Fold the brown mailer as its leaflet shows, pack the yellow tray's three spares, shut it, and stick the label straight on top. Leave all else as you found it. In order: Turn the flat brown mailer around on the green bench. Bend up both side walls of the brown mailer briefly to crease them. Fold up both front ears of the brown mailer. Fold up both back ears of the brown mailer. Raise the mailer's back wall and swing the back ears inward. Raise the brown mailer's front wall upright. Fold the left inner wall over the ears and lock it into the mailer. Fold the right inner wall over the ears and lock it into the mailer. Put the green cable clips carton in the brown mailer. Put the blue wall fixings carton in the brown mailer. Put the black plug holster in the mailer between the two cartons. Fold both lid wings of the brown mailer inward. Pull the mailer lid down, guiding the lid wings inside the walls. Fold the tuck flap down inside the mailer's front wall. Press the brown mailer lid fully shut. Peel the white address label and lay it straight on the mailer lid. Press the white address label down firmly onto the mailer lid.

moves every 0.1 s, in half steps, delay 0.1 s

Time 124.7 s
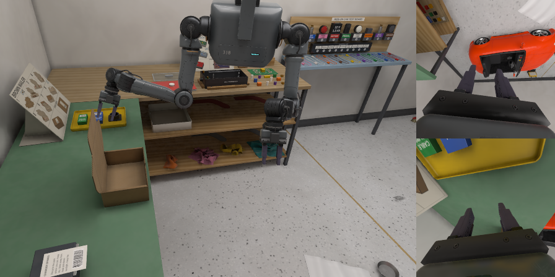C534 R371685551475589463592533519056e467661570 L566672456500589454600497492044e605660553

R411510556512498495500
R412512558510498493500
R412510558509498487500
R413510556511498481500
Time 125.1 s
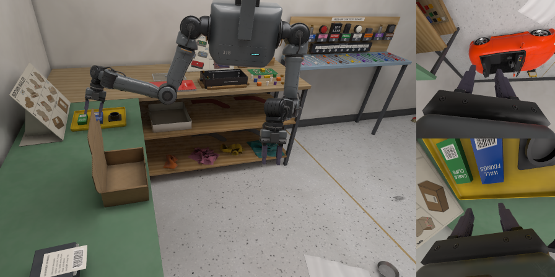C534 R351688563482594469594525523056e446656574 L566672455500589454600496492044e605660553

R415510556509498481500
R421512553507498482500
R450518535505498486500
R479526515501500490500
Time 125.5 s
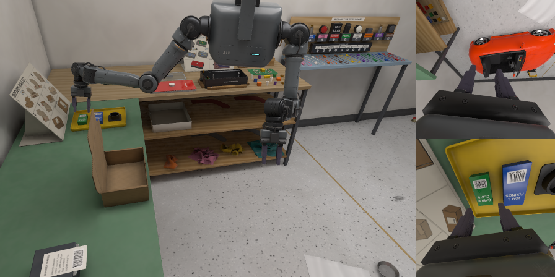C534 R335690574496597475596511526056e425643579 L565672456499589454600497492044e605660553

R500524502
hold
hold
R498500500
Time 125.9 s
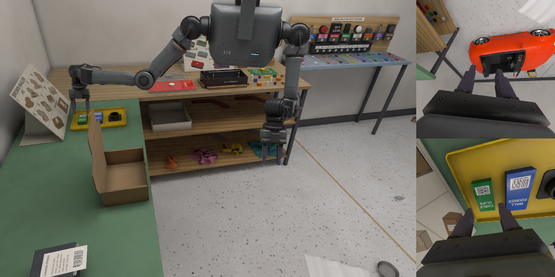C534 R335693574498597474596509526056e424642579 L566672456500589454600496492044e605660553

hold
hold
hold
R498512504501498492500
R497526508501496486500
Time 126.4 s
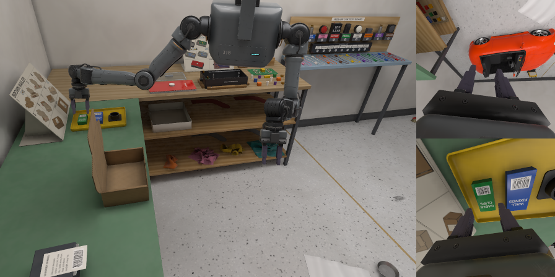C534 R335695574501597475596506526056e422641580 L566672455500589454600496492044e605660553

R495536508501498488500
R496544504501500492500e474472502
R500540500e482480499
R500526498
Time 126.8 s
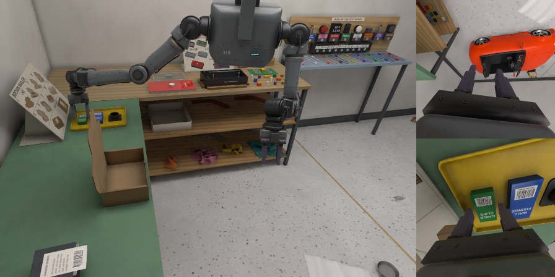C534 R334703576508597475596499527056e416635581 L566672456500589454600497492044e605660553

R500512500
hold
hold
R500500500500500500495
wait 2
R500500500
hold
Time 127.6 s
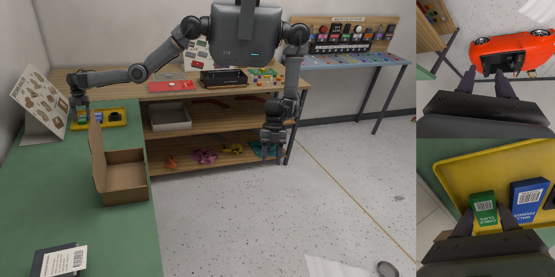C534 R334705576507597476596500527056e416635581 L566672456500589454600496492044e605660553

hold
R500500500500500500495
hold
R500500500498500500495
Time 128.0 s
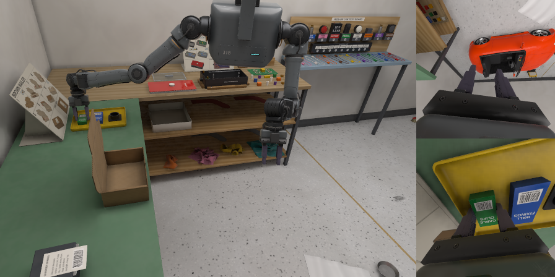C534 R334705576507597476596500527046e416635581 L566672456500589454600496492044e605660553

hold
hold
hold
R500484500500500502495
R500466500500500506500
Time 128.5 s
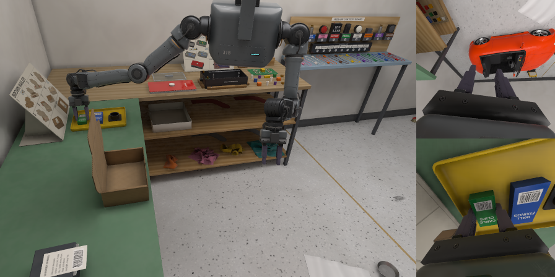C534 R334704576507597475596500527044e417635581 L566672456500589454600496492044e605660553

R505452492501504510500
R517448481499510512500
R538462461497518512500
R556478444495528512500
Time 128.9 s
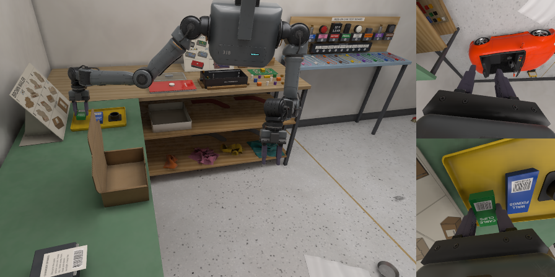C534 R336694573497597475597508522044e427645578 L566672456500589454600496492044e605660553

R570486435493534509500
R576488431492534505500
R574490431492534503500
R574490431492536499500
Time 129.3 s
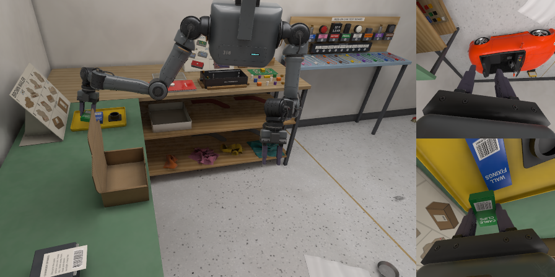C534 R351690558484595472599515497044e446656574 L566672455500589454600496492044e605660553

R576490433490536497500e553524515
R576490433492534495500e544520523
R574490433491534493500e536518532
R574490433493536492500e527514538
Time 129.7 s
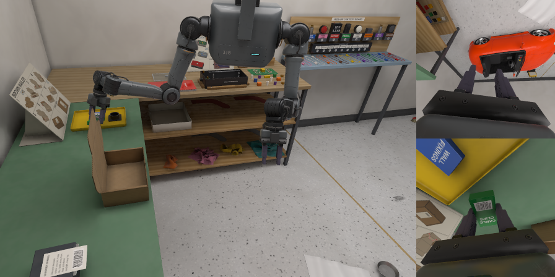C534 R368688543479593471594512469044e457661579 L566672456500589454600496492044e605660553

R574490433493536492500e523512539
R574490433494534494500e518508537
R574488433492534495500e504504538
R574488435492536495500e490500539
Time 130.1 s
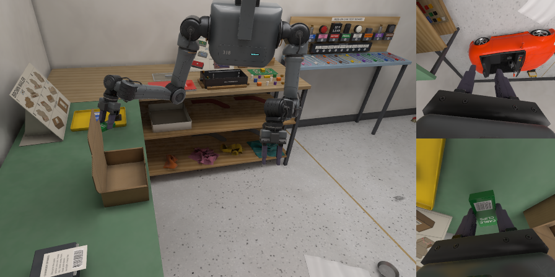C534 R385685528475593473583506445044e460663588 L566672456500589454600496492044e605660553

R574488433492536495500e476494536
R572488433492534495500e464488524
R565490428490530495500e458486503
R557492420490528497500e453484479
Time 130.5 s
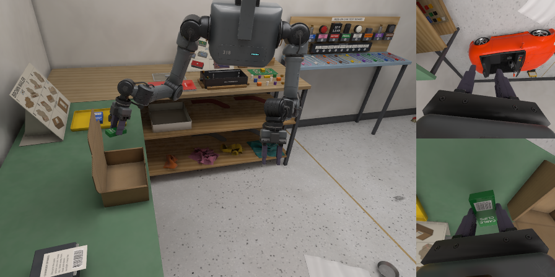C534 R401683514471592474565499424044e452660594 L566672456500589454600496492044e605659553

R544494409494524496500
R534496402496520494500
R527498396497518492500
R527500396499516492500
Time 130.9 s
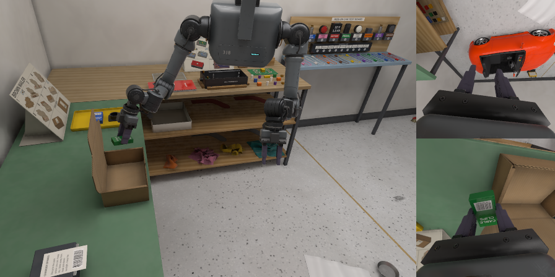C534 R410682496470592475552494415044e445657585 L566672456500589454600496492044e605660553

R525500396502516494500
R525500396504516494500
R525498398506514494500
R525500398510514493500
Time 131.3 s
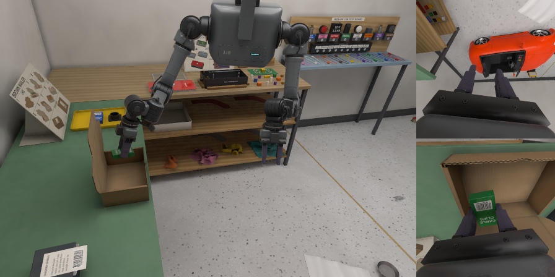C534 R417683471473594482539493408044e449650556 L566672456500589454600496492044e605660553

R524500400510516495500
R524500406508516495500
R519500429506510498500
R513500455504506498500
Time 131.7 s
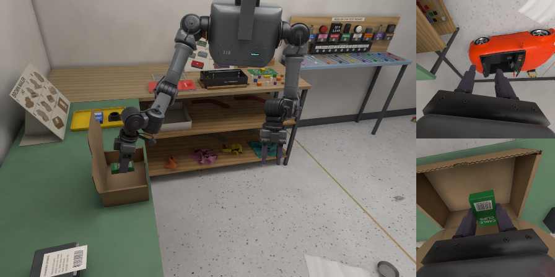C534 R423683449475596491528499404044e459637533 L566672455500589454600496492044e605660553

R505502482
hold
R500500500
hold
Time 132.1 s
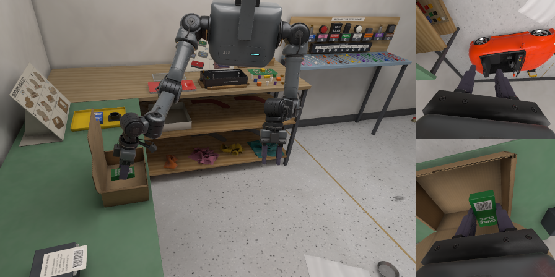C534 R424683446475597493526500404044e461634530 L566672456500589454600496492044e605660553

hold
hold
R500516500
R500534500
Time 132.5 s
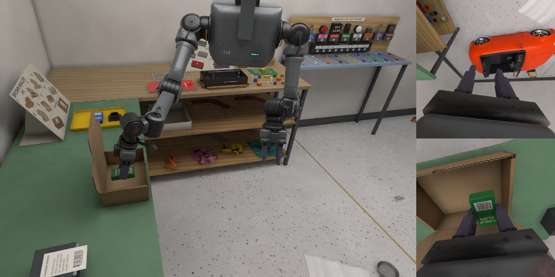C534 R424683445475597493527500404044e461635530 L566672456500589454600496492044e605660553

R500554500
R500566500
R500570500
R500564500
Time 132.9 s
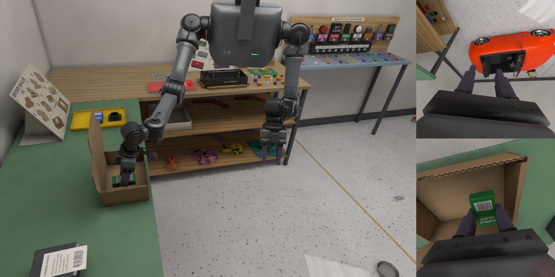C534 R424696445475597493526500404044e466635529 L566672456500589454600496492044e605660553

R500546500
R502526498500500500510
R500510498500500500507
hold
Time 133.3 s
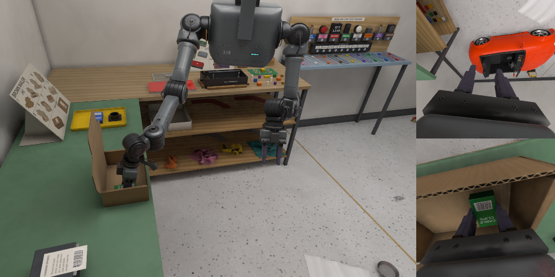C534 R424705445475597493526500404044e467635528 L566672456500589454600496492044e605660553

hold
hold
hold
R500500500
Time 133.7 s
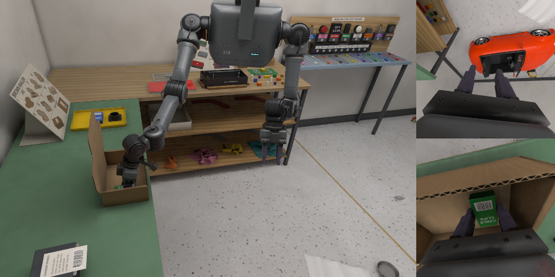C534 R424705445475597493526500404051e467635529 L566672456500589454600496492044e605660553

hold
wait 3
R500486500
R500466500
R498442500
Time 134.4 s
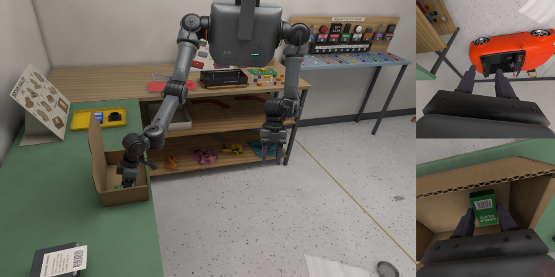C534 R424701445475597493526500404051e467635529 L566672456500589454600496492044e605660553

R498424500500500500512
R498418504
R495426512498500502500
R488450537494496502500
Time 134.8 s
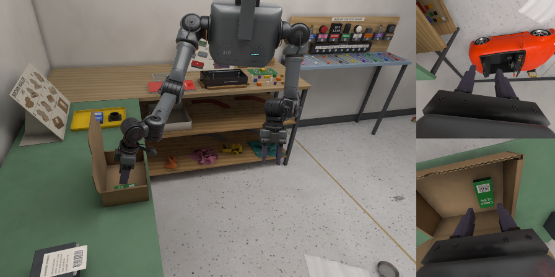C534 R423684446474596492527499404062e461636531 L566672455500589454600497492044e605660553

R484474563492490503500
R479492582492486505500
R476500590492486507500
R474502592492486507500
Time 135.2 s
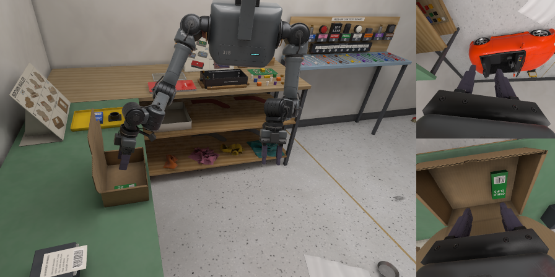C534 R419681463472595483536494407063e449647550 L566672456500589454600497492044e605660553

R474504594494486506500
R474504596496486506500
R474504596498486506500
R474504594500486506500
